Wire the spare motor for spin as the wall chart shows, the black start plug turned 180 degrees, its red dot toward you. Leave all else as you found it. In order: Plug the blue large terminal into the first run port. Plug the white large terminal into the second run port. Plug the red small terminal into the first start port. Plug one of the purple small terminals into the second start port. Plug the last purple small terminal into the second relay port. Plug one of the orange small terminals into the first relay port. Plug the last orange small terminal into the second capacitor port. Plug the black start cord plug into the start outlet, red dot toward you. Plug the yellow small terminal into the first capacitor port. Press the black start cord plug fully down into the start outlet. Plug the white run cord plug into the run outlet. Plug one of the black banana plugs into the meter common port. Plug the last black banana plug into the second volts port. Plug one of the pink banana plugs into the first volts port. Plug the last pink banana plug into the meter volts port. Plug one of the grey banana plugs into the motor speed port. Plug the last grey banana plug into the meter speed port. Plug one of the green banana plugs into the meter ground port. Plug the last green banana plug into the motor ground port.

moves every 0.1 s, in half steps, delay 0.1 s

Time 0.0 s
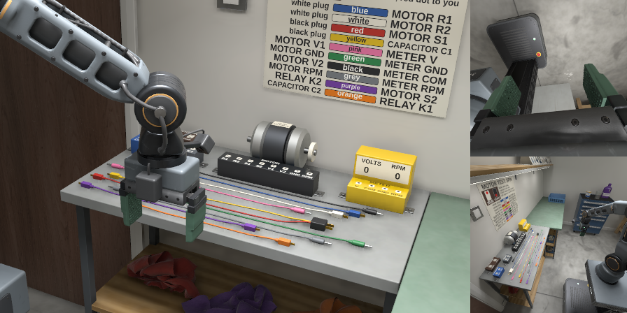C524 R476618441499600500592501460094e403527435

hold
B504500497
B515500490
B530499481
B544499472
B553498466
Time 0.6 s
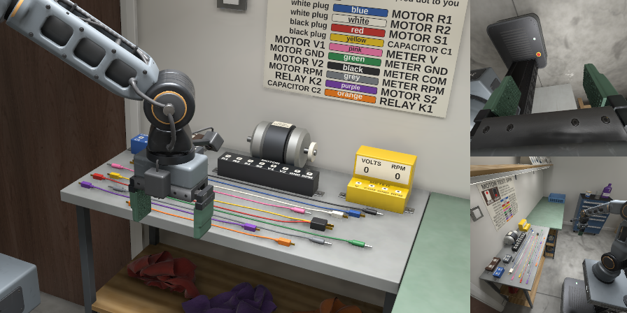C524 R481618445499600500590500457094e406527440

R502500501 B558498464
B558498464
B554498467
B546499471
B535499480
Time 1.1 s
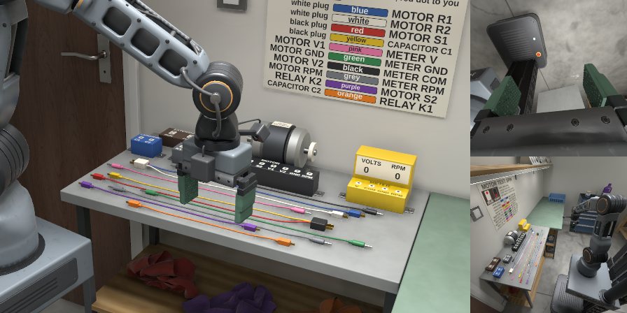C524 R497618458499600500584501445094e422527463

B520500489
R498500499 B510500499
B515500513
B530501527
B544501540
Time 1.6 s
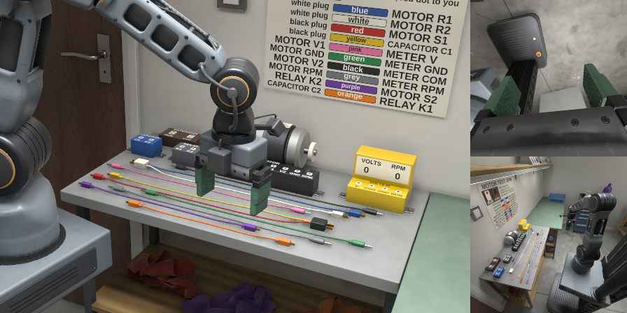C524 R503618466500600500583501445094e429527472

B549502544
B547502541
B537501532
B522500517
hold
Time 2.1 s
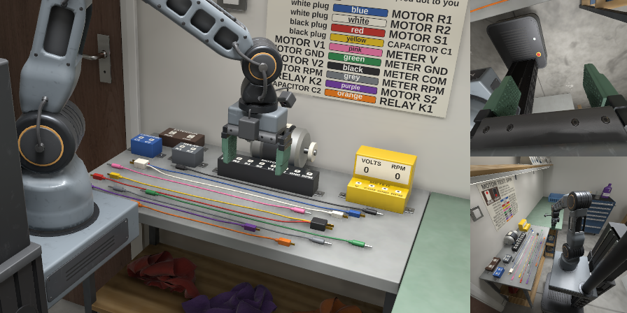C524 R513619501499600500590500457094e439527496

hold
hold
hold
hold
hold
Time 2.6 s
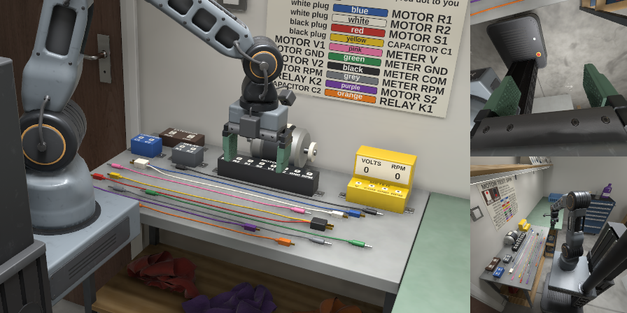C524 R513618502499600500590501457094e439527498

R516510515491480504460
R533522530481460507460
R547532545473444507460
R555534553467432505460
R558534560463428500460
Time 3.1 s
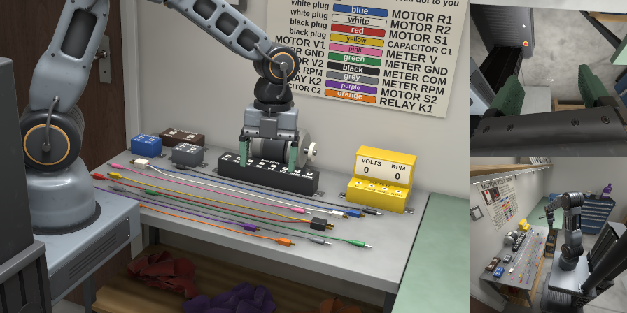C524 R520623508498599484599500488076e448530501

R559530563464426496460
R556524564465426490462
R556522564467426484500
R556522566468426480500
R554522566471428477500
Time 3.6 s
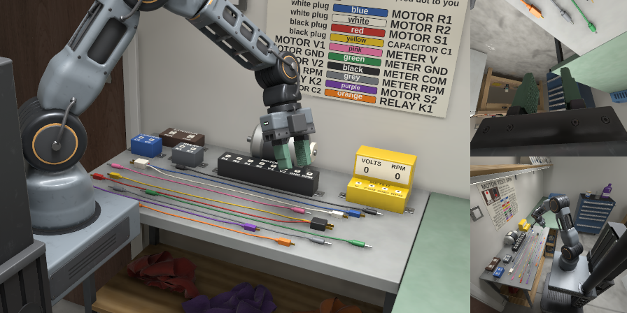C524 R536631525525588459585501553031e460538515

R552526565477428472500
R548532564479430471500
R542540558485436473500
R535546552491444474500
R529552544495450476500
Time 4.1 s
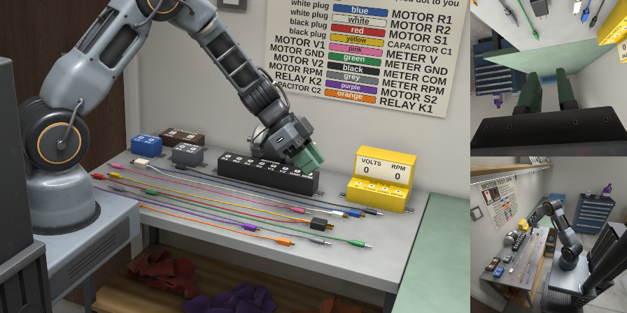C524 R549639542567569472537501593025e464544524

R526554539496456478500
R530562534497458480500
R537568531499462481500
R538568519501476488500
R533556507502488494500
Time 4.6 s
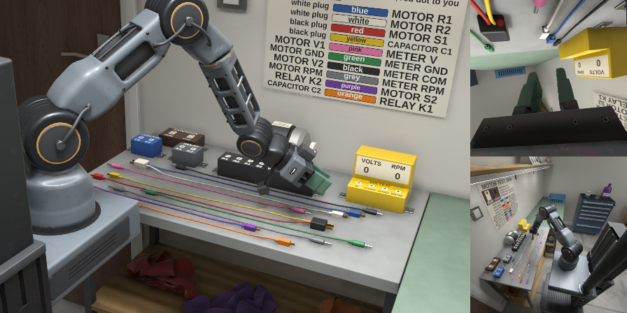C524 R559657552584554500499501600025e476559530

R521532500
R507510498
hold
hold
R527506501
R553514505502498501500
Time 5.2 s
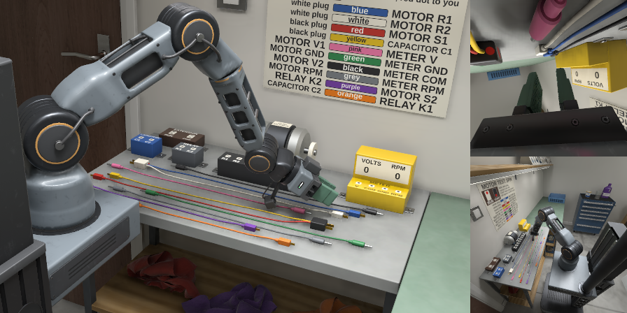C524 R561661553585553502497500600025e479563530

R567518505
R563518506500496500500
R543524504
R522530502
R508526500
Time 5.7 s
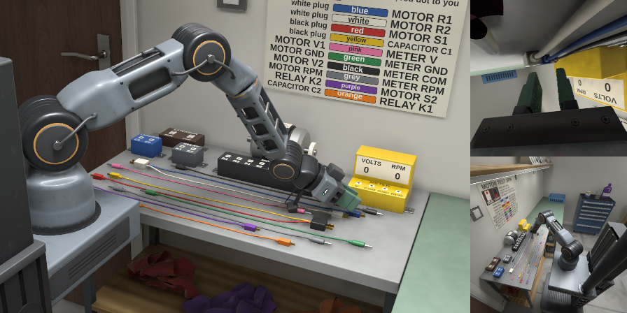C524 R576667554585553504495500600025e486575529

R502520501
hold
hold
R498504499499500502475
hold
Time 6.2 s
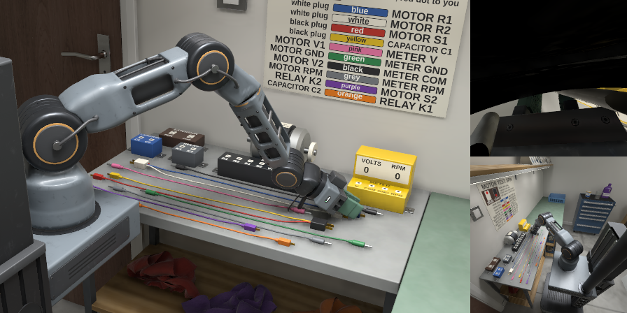C524 R577670554585553504495500600025e487577529

hold
hold
hold
hold
hold
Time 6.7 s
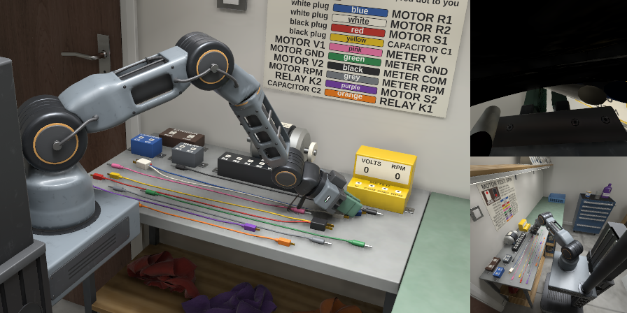C524 R577670554585553504495500600011e487577529

hold
R500504500
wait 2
R489472503501500502500
R477440506500502506500
R469424514500506515500
R465436521500508523500
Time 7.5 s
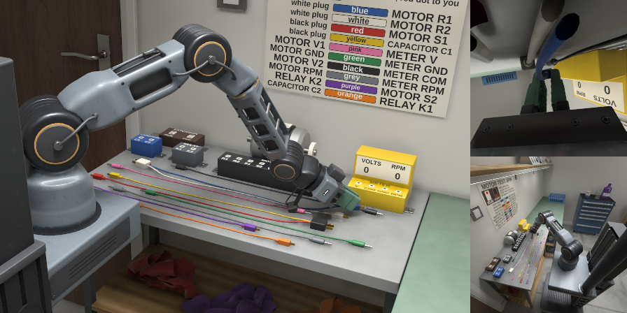C524 R574664554583555504495500600011e484571529

R469452527499508525500
R474466526500508523500
R476474524502508523500
R475478522502506523500
R472480525501508525500
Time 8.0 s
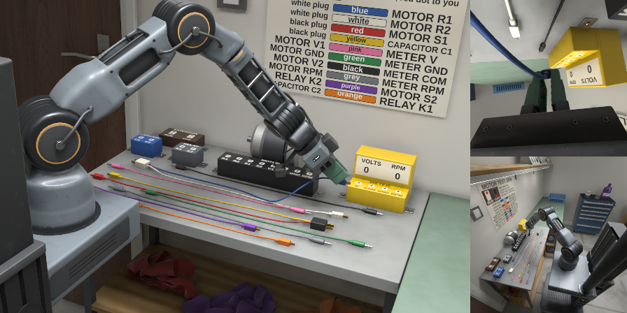C524 R567652560570571498503500600011e477560530

R469482528502510530500
R459484534504512537500
R449486541506514545500
R432488555508518559500
R418492568514520568500
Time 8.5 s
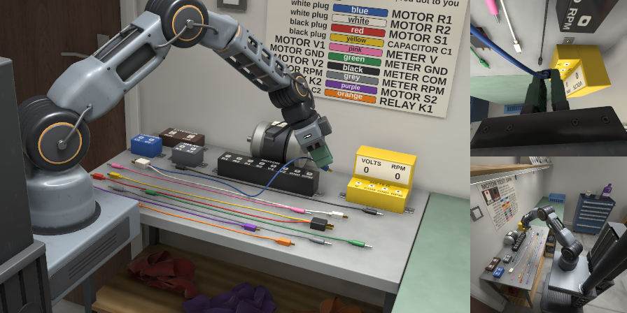C524 R557647569545589494513499599011e474558532

R409490576518522574500
R406488575522522577500
R403482576526524576500
R402482574526522570500
R405510564520516552500
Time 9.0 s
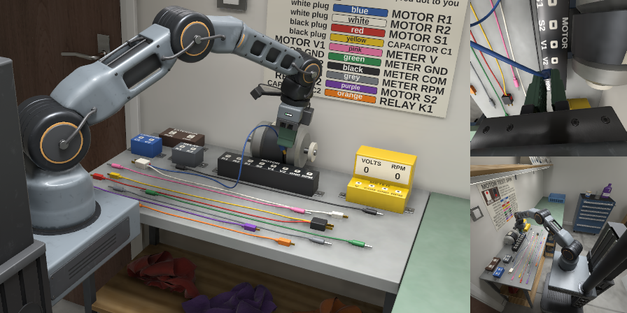C524 R533643588482598509534498594011e477567538

R410546553513512533500
R419552541
R430538532501502504500
R438518526
R448508522
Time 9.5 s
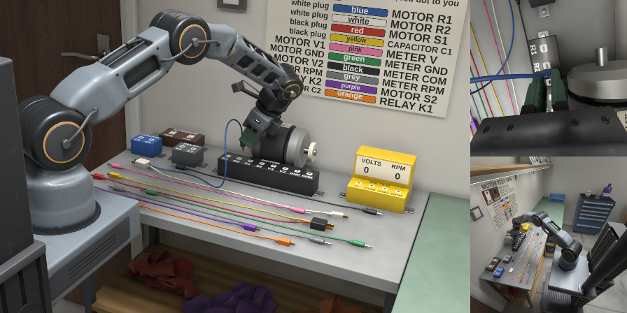C524 R509651603458588522542498591011e472567543

R469502514
hold
hold
hold
hold
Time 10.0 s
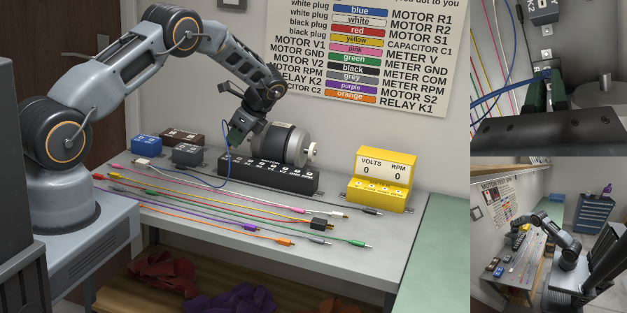C524 R503651605458588521542498591011e470566544

hold
R497512497
R495520496
R494516498
hold
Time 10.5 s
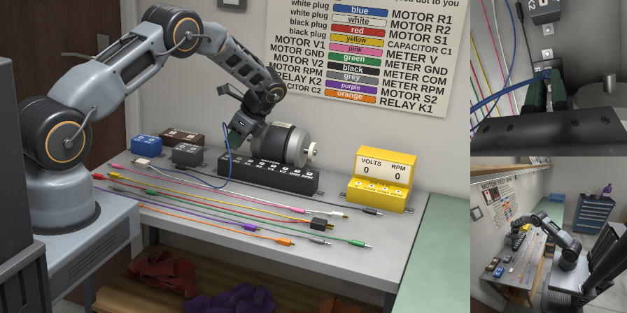C524 R503654605458588521542498591011e470567544

R500500500
hold
hold
R500502500
R500504500
R500506500
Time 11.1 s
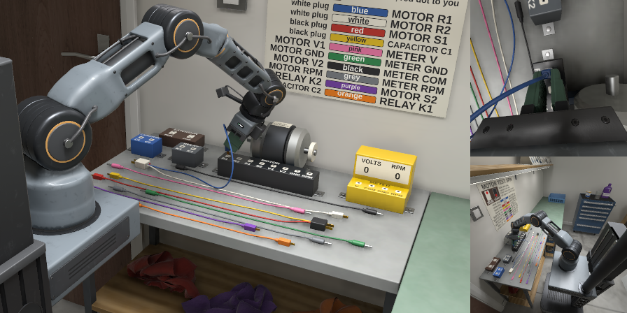C524 R502655605458588521542498591011e470567545

R502506501
R502508501
R500508500
hold
R500508500
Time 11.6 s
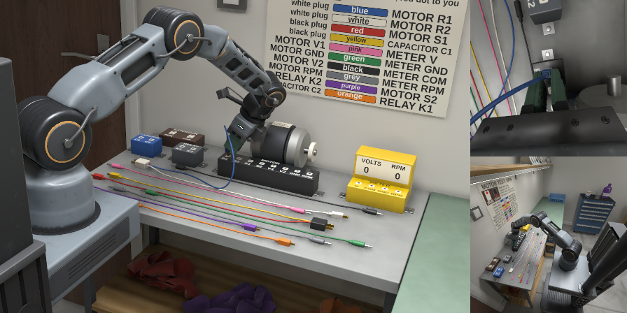C524 R502656605457588521542498591011e471568545

hold
hold
R502502499496500491500
R504502499492500483500
R509504496490502478500
R512506495490502478500
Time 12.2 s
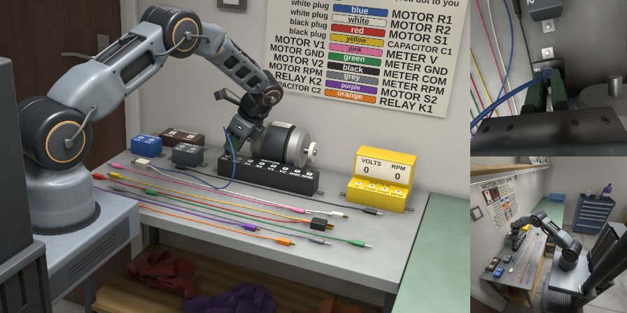C524 R502656605463591519542498591011e469566545

R509512496
R505518497496500491500
R504522499
R502528499
R504534499
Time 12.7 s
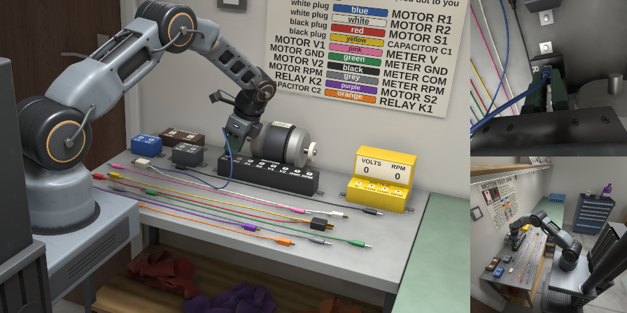C524 R503657604471594516542498591011e467565546

R502534499
hold
R500530500497500497500
R498520499
R498510499
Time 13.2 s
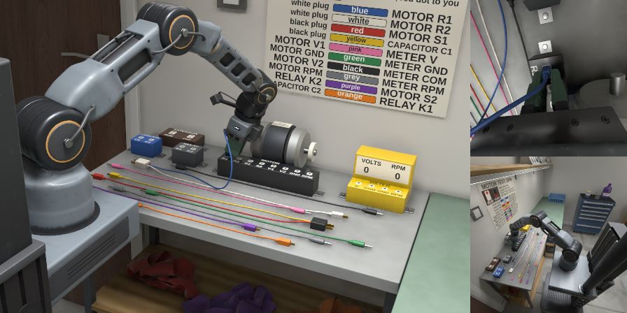C524 R503658604471594516542498591011e468566546

R498502499
R498496499
hold
R500496500
hold
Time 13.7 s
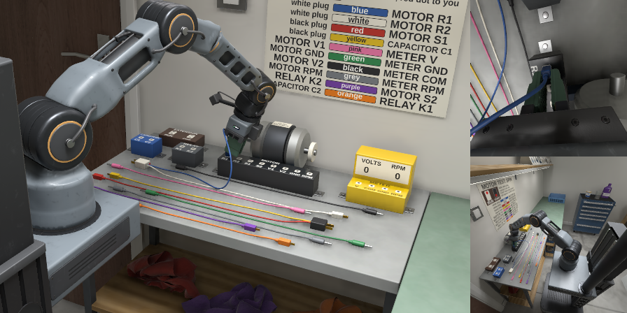C524 R503658604472595515542498591011e467565546

hold
R500496500500500500510
R500496500500500500508
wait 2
R501496498
hold
R507484496
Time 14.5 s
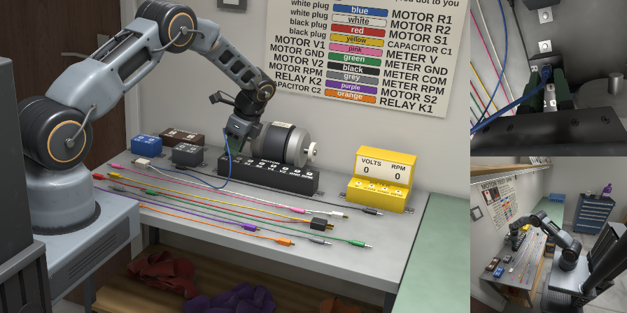C524 R503657604473595515542498591019e467564546

R517454490
R529420479498500493500
R537398467491500481500
R550412450481502463500
R568458430472504444500
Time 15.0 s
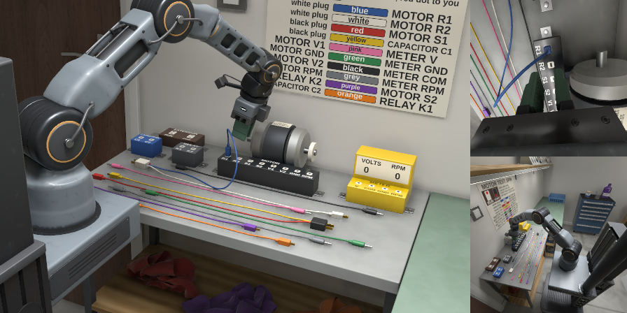C524 R509642600479597512542498591019e465557541

R582494419467504434500
R586506417464504431500
R584506418465504434500
R578506423466504436500
R573520427468504439500
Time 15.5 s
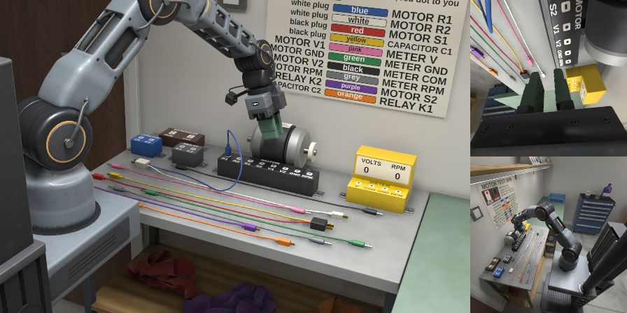C524 R530637579534593484545499589019e460549536

R567544432469502443500
R561570441473502450500
R559590446479500458500
R550592456484500470500
R540576470492500483500
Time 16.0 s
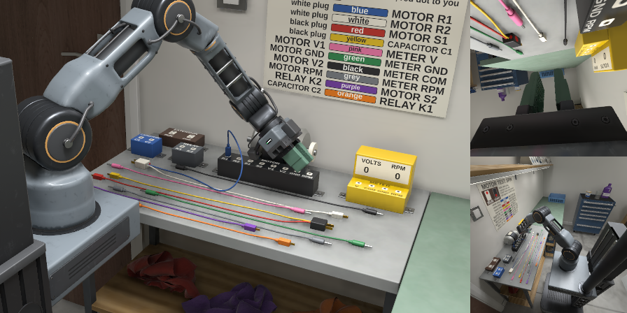C524 R548650562571560463547500588019e468560541

R525548484498500493500
R510524493
hold
hold
hold
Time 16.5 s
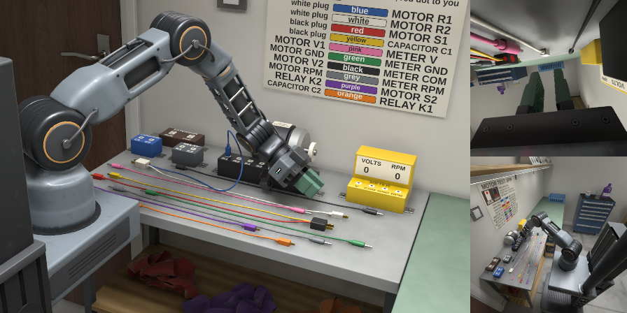C524 R554661558575553460547500588019e474570543

hold
R519506485500504500503
R539514472500510500500
R550520464500514500500
R546522470500512500500
R531524480500506500500
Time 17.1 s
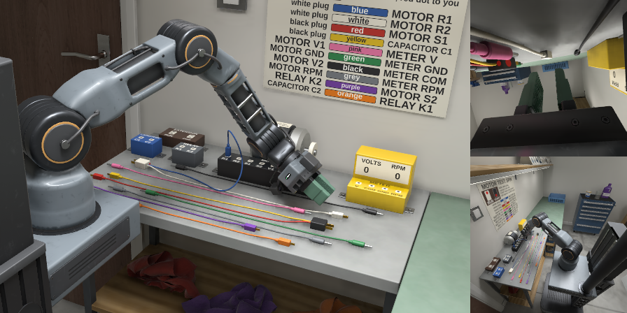C524 R562664552572553455553500585022e480577540

R513528489
R503526497
R500518500500502500500
R500510500
hold
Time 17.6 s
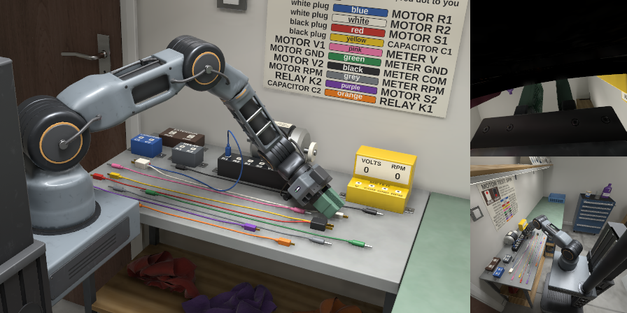C524 R565670550571553453555500583022e482582540

hold
R500502500500498500478
hold
hold
hold
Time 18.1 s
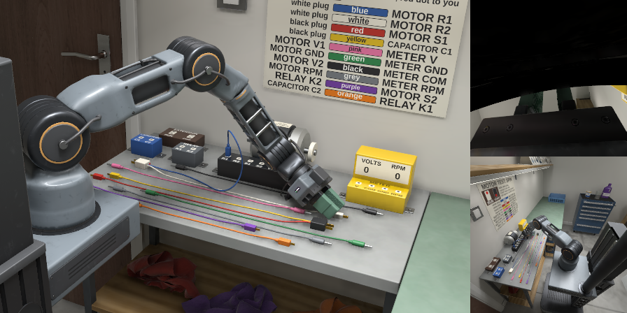C524 R565670550571553453555500584022e482582540

hold
hold
hold
hold
hold
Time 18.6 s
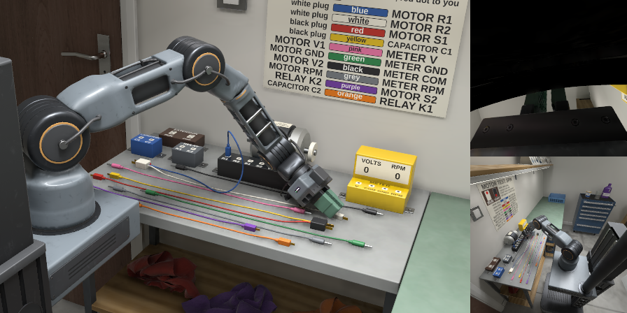C524 R565670550571553453555500584011e482582540

hold
hold
R492472506501500502500
R486438513503500505500
R479406523509500513500
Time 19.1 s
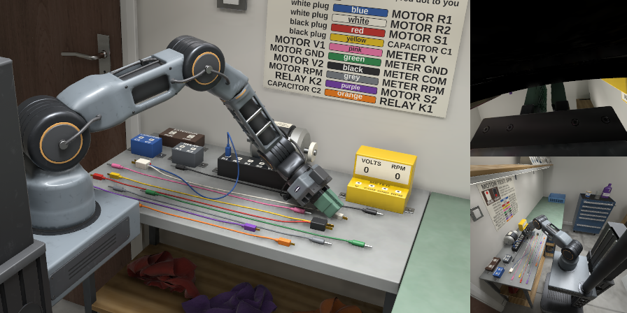C524 R564668550570554454555500584011e481580540

R473394530514498523500
R469392537522496533500
R465400542526496541500
R463424548530496546500
R460448551533494551500
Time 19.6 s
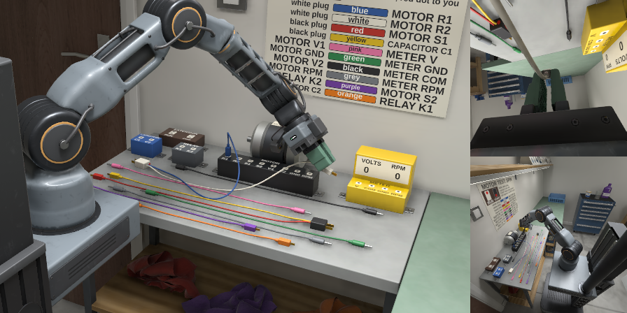C524 R556640560553578467553500585011e470556534

R457476556533492557500
R452494565536492562500
R447510570537492567500
R444514571539492567500
R442516573538492569500
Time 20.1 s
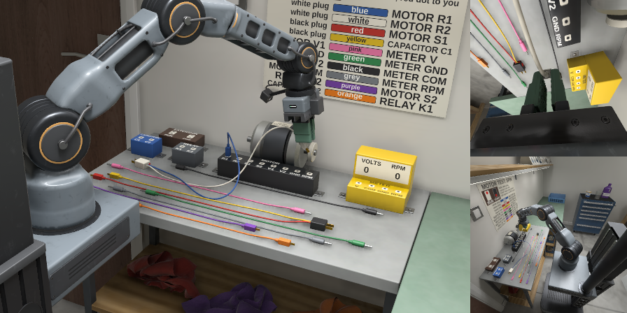C524 R544636575510599494548500588011e473558533

R437518573537492567500
R430536569531492559500
R424552561523494544500
R418558553514498525500
R416550545505500510500
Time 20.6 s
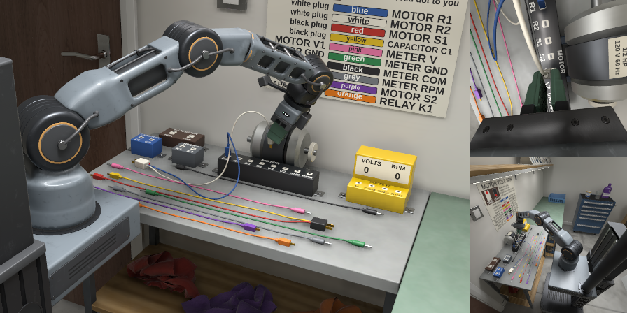C524 R527644593458588521543499590011e480574538

R430530532
R452516522
R471514513
R486516506
R495512503
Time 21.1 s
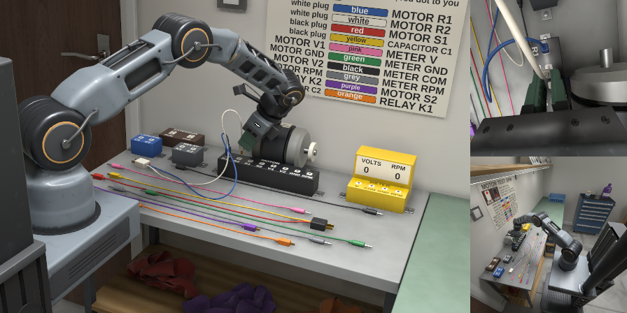C524 R511652601454586523543498590011e475570542

hold
hold
hold
R500502500
R500506500
R499508502
